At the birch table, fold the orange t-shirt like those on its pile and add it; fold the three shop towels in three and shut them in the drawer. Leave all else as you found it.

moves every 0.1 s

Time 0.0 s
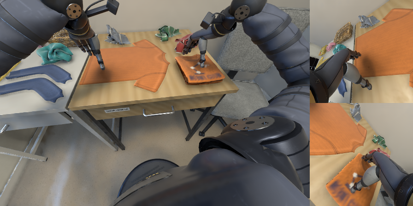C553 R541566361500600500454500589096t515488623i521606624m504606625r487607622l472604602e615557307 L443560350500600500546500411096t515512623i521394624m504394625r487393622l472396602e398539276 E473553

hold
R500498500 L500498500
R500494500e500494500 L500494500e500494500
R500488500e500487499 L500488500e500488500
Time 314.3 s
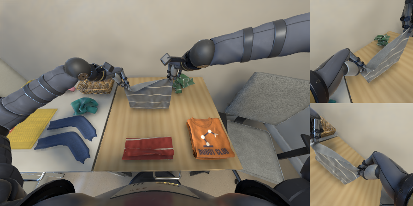C552 R517585351488599508477489597000t515541625i523550625m504548626r487547622l473549610e598510293 L463595351536593502477511403000t513457625i522450626m504449626r487453622l472451610e376573281 E500552

R500513492498500499500 L501512491497500500500
R500513499497500499500e501510507 L500512498497500500500
R500510508497500499500e501515509 L499510506
R500507516497500500500 L500508512498500501500
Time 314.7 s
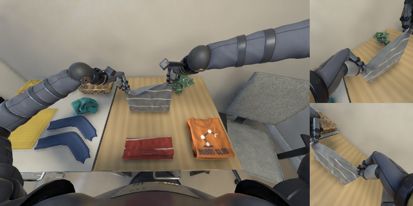C552 R517590352489599504477493597000t515541625i523550625m504548626r487547622l473549610e598514296 L463600351535593498477507403000t513457625i522450626m504449626r487453622l472451610e376574280 E500552

R500507517498500500500 L500507514498500501500
R500508516498500499500 L500508513498500500500
R500511514 L500511512498500500500
R499512513499500500500 L500512513
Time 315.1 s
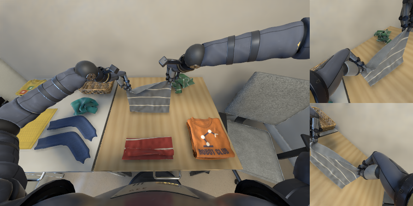C552 R517594359490599501477496597000t515541625i523550625m504548626r487547622l473549610e596517299 L463604357535594495477504403000t513457625i522450626m504449626r487453622l472451610e379576284 E500552

R500513512499500500500 L500513513499500501500
R500513512499500500500 L500513512498500501500
R500513512499500500500 L500513512
R500513512499500499500 L500513512
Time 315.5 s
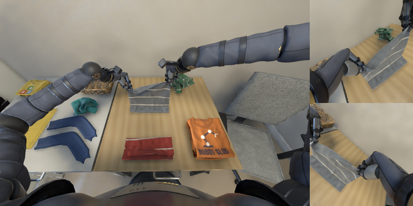C552 R517600364490599499477499597000t515541625i523550625m504548626r487547622l473549610e593522303 L463610363534594493477502403000t513457625i522450626m504449626r487453622l472451610e382578287 E500552

R500514511e492506507 L499514511e505502505
R500514510499500500500e493506506 L500514511499500500500
R500514511 L500513512
R500514511e498515507 L500514511
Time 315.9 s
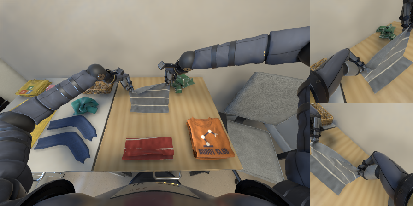C552 R517606369490599498477500597000t515541625i523550625m504548626r487547622l473549610e590525306 L463617368534594492476500403000t513457625i522450626m504449626r487453622l472451610e385580289 E500552

R500514511e500520507 L500514511
R500513511e498516506 L500514512
R500513511500500500500e495512506 L500513512
R500512511 L500512511
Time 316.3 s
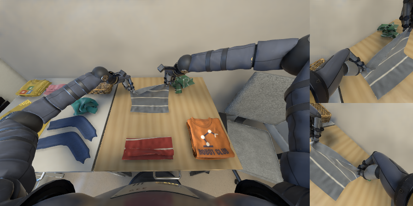C552 R517613374490599497477500597000t515541625i523550625m504548626r487547622l473549610e589532309 L463623373534594492476501403000t513457625i522450626m504449626r487453622l472451610e388582291 E500552

R500510509 L499510509
R500507506 L500507506
R500503503 L500504503
hold
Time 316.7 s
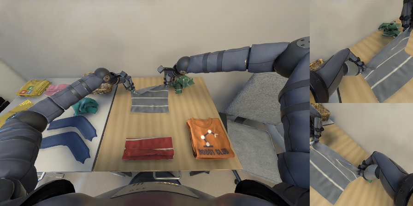C552 R517615377490599498477500597000t515541625i523550625m504548626r487547622l473549610e587535310 L462626376534594492477501403000t513457625i522450626m504449626r487453622l472451610e391584292 E500552

hold
hold
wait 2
R500503502501500500500 L500503501
R500508503 L500507503501499500500
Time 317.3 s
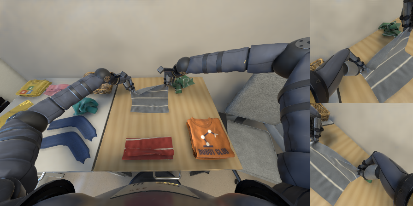C552 R517616378490600498477499597000t515541625i523550625m504548626r487547622l473549610e587535310 L462627376534594493477501403000t513457625i522450626m504449626r487453622l472451610e391584292 E500552

R500513503502500501500 L501512504502500500500
R501516502503500501500 L501515504503500500500
R501517500504500501500 L500514502503499500500
R501517497504500501500 L500512499504499500500
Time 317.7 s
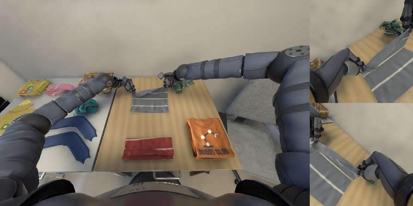C552 R517623378489599503477494597000t515541625i523550625m504548626r487547622l473549610e587541311 L463633377534594497478505403000t513457625i522450626m504449626r487453622l472451610e392587291 E500552

R501515491504500500500 L500509496504500500500
R501513488504500500500 L500507494504500500500
R500512486503500500500e508510497 L500506493503500500500
R500512485503500500500e507509497 L500505493503500500500
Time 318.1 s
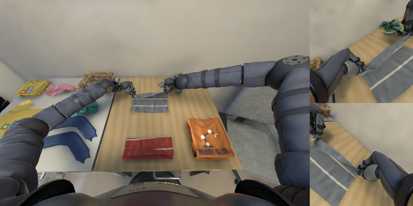C552 R518629373489599508477489597000t515541625i523550625m504548626r487547622l473549610e591546310 L463636375534594502477510403000t513457625i522450626m504449626r487453622l472451610e390589288 E500552

R500511485503500500500 L500505493503500500500
R500511485503501500500 L500505492503500500500
R501510485 L501505492502500500500
R501510484502500500500 L501505491502500500500
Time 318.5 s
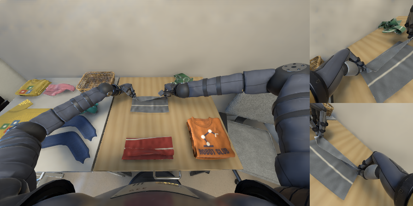C552 R518633366489599512478485596000t515541625i523550625m504548626r487547622l473549610e594551309 L463638372534594506477514404000t513457625i522450626m504449626r487453622l472451610e388591285 E500552

R501509484503501500500 L501505491502500500500
R500510484 L500505491502500500500
R500510484502501499500 L500505491502500500500
R500511484502501499500e501509498 L500505490502500500500e496501492
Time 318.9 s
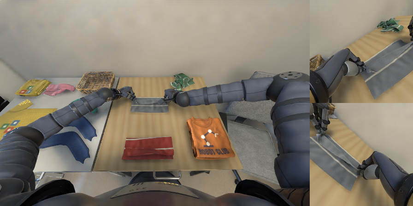C552 R518638359490598516479482596000t515541625i523550625m504548626r487547622l473549610e597557307 L463640368534594509477517404000t513457625i522450626m504449626r487453622l472451610e387593282 E500552

R500511485502501500500e501509498 L500505490502500501500e497501492
R500510485502501500500 L500505491502499501500e497503492
R501508488 L501504492502499500500
R500506492501500499500 L500502494
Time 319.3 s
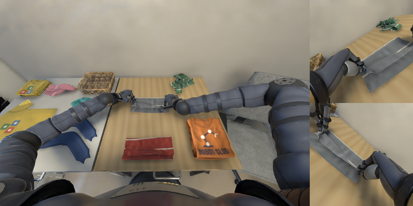C552 R518642354491598519480480596000t515541625i523550625m504548626r487547622l473549610e597561306 L463643364533594512478520405000t513457625i522450626m504449626r487453622l472451610e385595278 E500552

R500503496 L500501497
hold
R500500500
hold
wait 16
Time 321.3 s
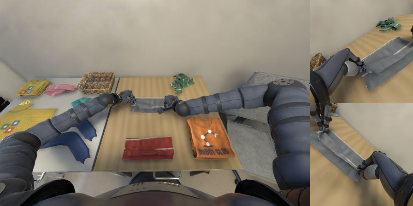C552 R518643353491598519480479596000t515541625i523550625m504548626r487547622l473549610e597562306 L463643364533594512478520405000t513457625i522450626m504449626r487453622l472451610e385595278 E500552

R500500498499501500500 L500500498500500502500
R500500497498501500500t501518493i497492497m500497497r500503500l499503500 L500501497499499503500t504484493i499509496m501503497r500496500l499497500
R500500497498500500500t500502497i499505500m499510500r500510500l497511501 L501501497499499503500t503500498i499496500m500492499r499486502l498489501
R501500497498500500500t500487499i500517500m500516500r499519500l499521501 L501500497499499503500t502516500i499485501m500485500r499479500l499477501
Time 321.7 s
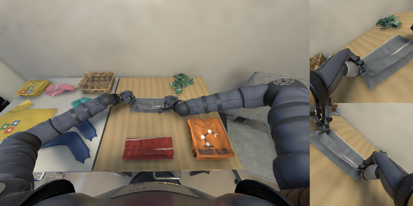C552 R518643352491598517480482596000t514540624i522552626m504553626r487553622l471556610e597562306 L463643363529595511478518404000t513458624i522447626m504444625r487444623l471444610e386595278 E500552

R501501497498500500500t500483500i499519500m500517500r500520500l500516500 L501500497499499503500t502520500i499481500m500488500r500485499l500482500
R500501497498500500500t500483500i499517498m500513499 L501500497499500503500t501519500i499483499m500487500r501492499
R500500497498500499500t500492500i499508499m500508499l501505499 L500501497498500503500t500508500i500492499m500493500r501495499l502496499
R500500498498500499500m500504500l501504499 L500501497498499503500i500498500
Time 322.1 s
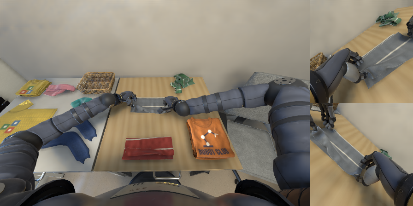C552 R518643351492599514480485597031t515523624i521570625m504569625r487570622l472571610e597561306 L463644361524597509478515404033t515477624i521429625m504430625r488431622l472429610e386595279 E500552

R500500499 Lr500497500
L500499499500500501500i500501500
hold
L500500500
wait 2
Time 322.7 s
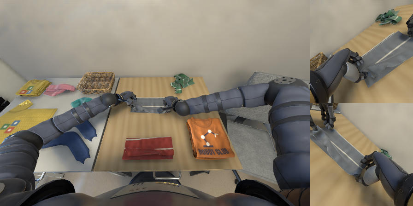C552 R518643350492599513480486597032t515523624i521570625m504570625r487570622l472572609e597561306 L463644361523597509478514403032t515477625i521430625m504430625r488429622l473428610e386595279 E500552

R500501498499500500500 L502501497499499502500
R500501496497500499500 L504502494498499504500
R500501495496500498500 L506502491498498505500
R500501494496500498500 L507502488498498507500
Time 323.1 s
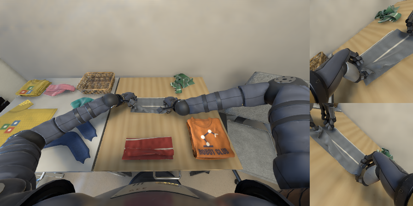C552 R518644349493599509480489597032t515523624i521570625m504570625r487570622l472572609e596560307 L464644359518598507480511403032t515477625i521430625m504430625r488429622l473428610e388596280 E500552

R500500493496500498500 L506501486497499507500
R499499493497500499500e497495502 L504500486497499505500
R499499493498500499500e497495502 L502499485498499503500
R499499492 L501499485499500502500
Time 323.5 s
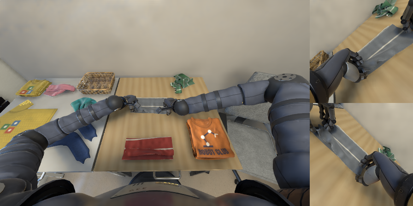C552 R518644346495600505480494598032t515523624i521570625m504570625r487570622l472572609e595558308 L466645352510599504481506402032t515477625i521430625m504430625r488429622l473428610e389597280 E500552

R499499492498500500500 L501498485498500502500
R500497494498500500500 L501496486498500502500
R500493497498500499500 L501492490498500502500
R500489498498500499500 L501488493498500501500
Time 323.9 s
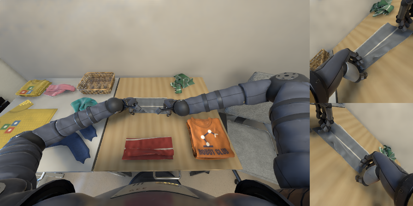C552 R518642343496600502480497598032t515523624i521570625m504570625r487570622l472572609e596557308 L466643346507600502481503402032t515477625i521430625m504430625r488429622l473428610e388597279 E500552

R500486499498499500500 L500485496498500500500
R500486500498500500500 L499486498498500500500
R500488500 L500488499
R500492500499500500500e500491501 L501492500
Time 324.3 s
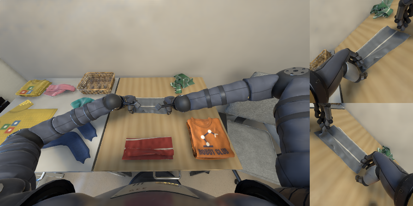C552 R518637343496600500480500598032t515523624i521570625m504570625r487570622l472572609e597553307 L466637345507600499481501402032t515477625i521430625m504430625r488429622l473428610e387595281 E500552

L501496500
R500499500
hold
hold
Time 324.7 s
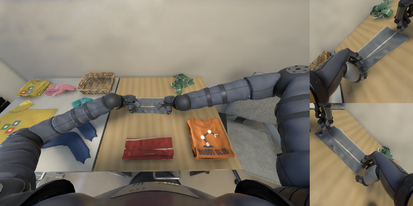C552 R518636343496600499480500598032t515523624i521570625m504570625r487570622l472572609e596552307 L466636345507600499481501402032t515477625i521430625m504430625r488429622l473428610e388595281 E500552

R501495503t500497500i500503500m500503500r500503500l500503500 L500495501499501498500t500502500i500497500m500498500r500497500l500497499
R503490506501499500500 L500490502498501495500
R506487511502499500500t500498500 L500485504498501492500i500498500m500498500r500498500l500498500
R509486516 L501481505498501490500
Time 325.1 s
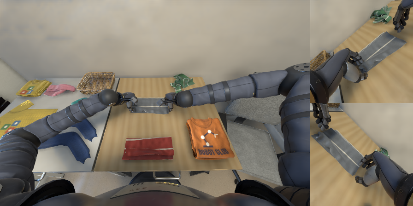C552 R520632347496600501479498598037t515521624i521573625m504573625r487573622l472575609e598549306 L467631346516599496479500402036t515478625i521427625m504428625r487427622l473425609e386593281 E500552

R511488519501499500500 L502479506498502490500
R512491521502499500500e505491496 L502480506497502490500
R513495521 L502480507497501490500
R513498522501500500500 L502480507497501489500
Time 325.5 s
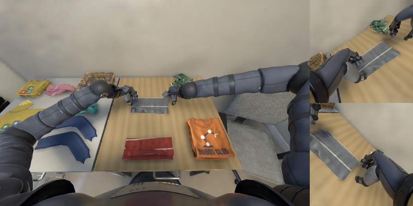C552 R525628356496600502478497598037t515521624i521573625m504573625r487573622l472575609e601545304 L468621349531595492477499403036t515478625i521427625m504427625r487427622l473425609e384590281 E500552

R513500521501500500500 L502481506497502489500
R513501521501500499500 L502483505498501489500e496494500
R514502521501500499500 L503484505498501490500
R514502521e498498501 L503485505497501491500
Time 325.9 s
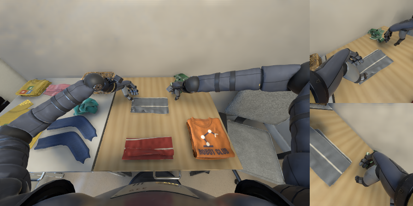C552 R531628366497600504478496597037t515521624i521573625m504573625r487573622l472575609e601545304 L470613351545588487474499403036t515478625i521427625m504427625r487427622l473425609e382587281 E500552

R514502521501500500500 L503485506497501491500
R513501522502500499500 L503485506498501490500
R513502522 L502485505498501490500
R513502521 L502486505497501490500
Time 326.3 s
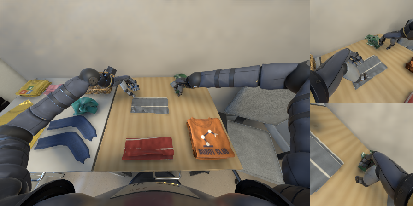C552 R537629375498600505478495597037t515521624i521573625m504573625r487573622l472575609e600545305 L472606353558580483473499404036t515478625i521427625m504427625r487427622l473425609e382587281 E500552

R512503520502500500500 L503486505497501489500
R510504520502500499500 L503486505497501488500
R509506521 L503485506497501487500
R508509522e494512504 L504485506496501487500
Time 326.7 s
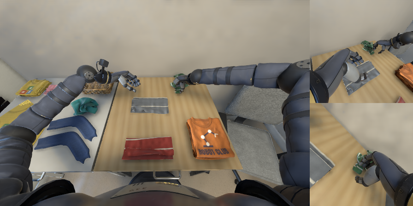C552 R542632385499600507478493597037t515521624i521573625m504573625r487573622l472575609e598547306 L474599356571567478471500404036t515478625i521427625m504427625r487427622l473425609e384588282 E500552

R507513520 L503487506496501487500
R506516516 L503489505496501487500
R503515510 L503493503497501490500
R501511505 L501496502498500493500
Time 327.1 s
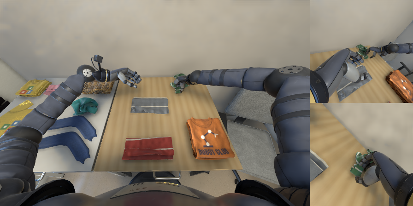C552 R544638391499600506478494597037t515521624i521573625m504573625r487573622l472575609e594553308 L475595357581553474470500405036t515478625i521427625m504427625r487427622l473425609e386591282 E500552

R501506502 L500499500499500496500
hold
hold
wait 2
L500499500
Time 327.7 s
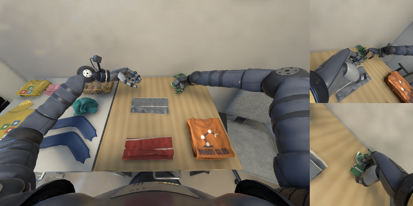C552 R544639391499600507478493597037t515521624i521573625m504573625r487573622l472575609e594554309 L475595357582550474470500405036t515478625i521427625m504427625r487427622l473425609e386592282 E500552

R500501499
R500502499500501500500
R499505500499501500500
R499508500499501500500
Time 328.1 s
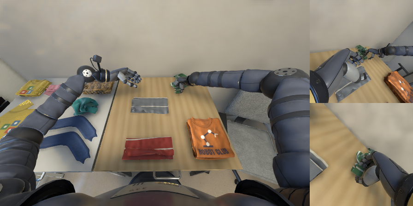C552 R544641391499600506479494598037t515521624i521573625m504573625r487573622l472575609e593555309 L475594358582551474470500405036t515478625i521427625m504427625r487427622l473425609e386592282 E500552

R499509499499501500500
R500508499499501500500
R500508499499501500500
R499509499499502500500
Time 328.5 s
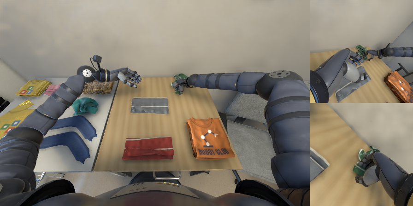C552 R544645391499600504481496598037t515521624i521573625m504573625r487573622l472575609e592557310 L475594358582551474470500405036t515478625i521427625m504427625r487427622l473425609e386592282 E500552

R499508500
R500506500
R500504500499500500500
hold
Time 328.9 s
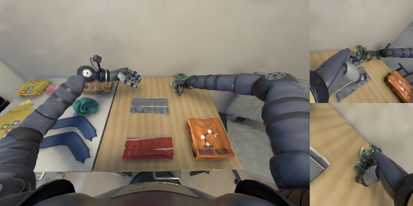C552 R543647391499600503482497598037t515521624i521573625m504573625r487573622l472575609e591559310 L475594358582551474470500405036t515478625i521427625m504427625r487427622l473425609e386592282 E500552

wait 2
Rt500505500i500496500m500495500r500495500l500495500
hold
Rt500505500i500496500m500495500r500495500l500495500
Rt500504500i500496500m500495500r500494500l500495500
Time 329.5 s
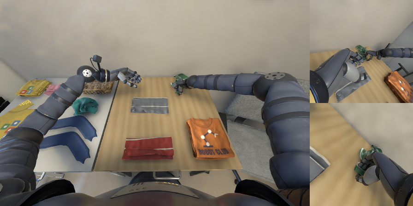C552 R543647391499600503481497598029t515525624i521569625m504568625r487568622l472570609e591559310 L475594357582551474470500405036t515478625i521427625m504427625r487427622l473425609e386592282 E500552

Rt500504500i500496500m500495500r500494500l500495500
Rt500504500i500496500m500495500r500494500l500495500
Rt500504500i500496500m500495500r500494500l500495500
Rt500504500i500496500m500495500r500494500l500495500
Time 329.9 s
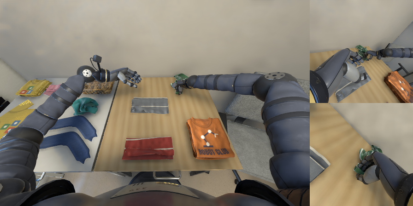C552 R543647391499600503481497598019t515530624i521565625m504563625r487561622l472564609e591559310 L475594358582551474470500405036t515478625i521427625m504427625r487427622l473425609e386592282 E500552

Rt500504500i500496500m500495500r500494500l500495500
Rt500504500i500496500m500495500r500494500l500495500
Rt500504500i500495500m500495500r500494500l500495500
Rt500505500i500495500m500494500r500494500l500495500
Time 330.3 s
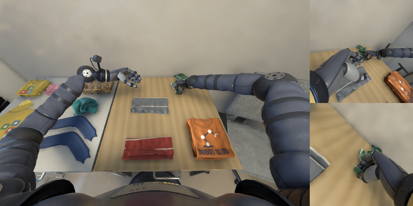C552 R543647391499600503481497598009t515534624i521559625m504557626r487553622l472558609e591559310 L475594358582551474470500405036t515478625i521427625m504427625r487427622l473425609e387592282 E500552

Rt500505500i500495500m500494500r500494499l500495500
Rt500506500i500495500m500494500l500495500
R500501500t500507499i500495500m500493499l500495500
Rt500509499i500494499m500494499l500496500
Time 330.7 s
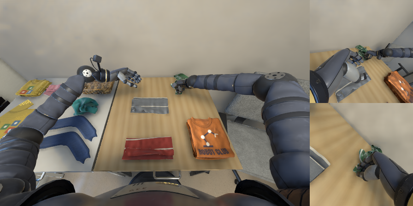C552 R543647391499600503481497598002t515536626i521554626m504551626r487548621l472551609e591559310 L475594358582551474470500405036t515478625i521427625m504427625r487427622l473425609e387592282 E500552

Rt500505499i500493499
Rt500504499i500494499
Rt500510497i500497499m501496498
Rt501520494i499493497m501494497
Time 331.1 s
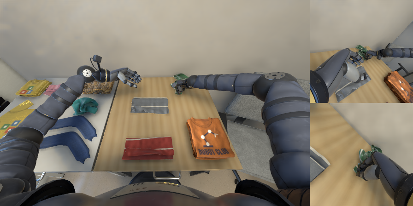C552 R543647391499600503481497598000t515536626i521550625m504549626r487547621l472549609e591559310 L475594358582551474470500405036t515478625i521427625m504427625r487427622l473425609e386592282 E500552

Rt503528489i499490495m501492496
Rt503530488i499489495
Rt503530488m501492496
Ri498489495
R500500501
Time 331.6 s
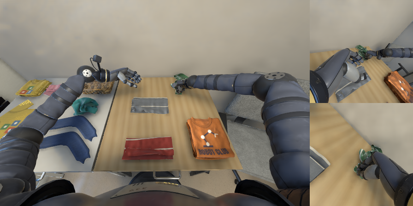C552 R543647391499600503481497598000t514539625i522550625m505549626r487547621l472549609e591559310 L475594358582551474470500405036t515478625i521427625m504427625r487427622l473425609e386592282 E500552

hold
R500501501
R500501501
R500500501
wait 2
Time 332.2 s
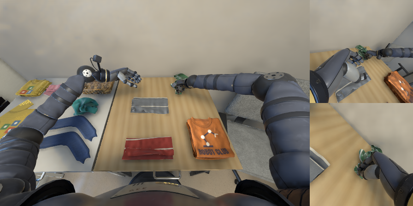C552 R543647391499600503481497598000t514539625i521550626m505549626r487547621l472549609e590559310 L475594358582551474470500405036t515478625i521427625m504427625r487427622l473425609e386592282 E500552

hold
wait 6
R500498500
R500495500501500500500
R500491501e501491500
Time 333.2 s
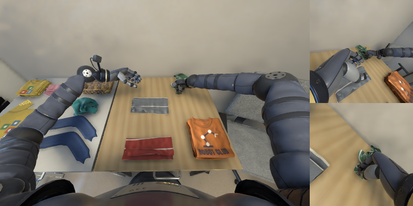C552 R544646391499600504482496598000t514540625i521550626m505549626r487547621l472549609e591559310 L475594357582551474470500405036t515478625i521427625m504427625r487427622l473425609e386592282 E500552

R500488501501500500500
R499487500501500500500 L500500500
R500488500501500500500
R500487500501500500500
